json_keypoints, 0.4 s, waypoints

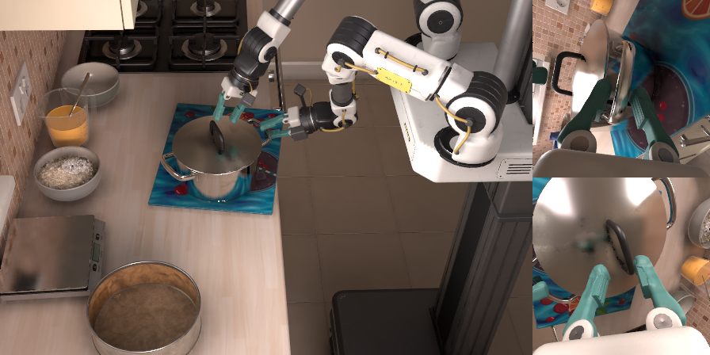R 554 -52 190, 40 14 -91, 85 31 42, 28. L 452 -105 100, 94 -6 -34, -35 -19 -92, 21. Camera 545 1319 1280, -5 -73 -69, -100 4 2
{"right": {"points": [505.7, -68.8, 299.1, 533.1, -59.1, 180.3, 573.9, -44.2, 200.5]}, "left": {"points": [340.0, -98.1, 141.2, 445.3, -109.3, 81.2, 459.7, -101.6, 119.1]}}

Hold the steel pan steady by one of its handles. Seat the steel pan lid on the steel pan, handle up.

{"right": {"points": [442.8, -87.3, 344.7, 469.9, -77.8, 225.7, 510.7, -62.8, 245.9]}, "left": {"points": [329.7, -97.8, 144.8, 432.7, -110.3, 78.8, 451.6, -100.1, 128.7]}}
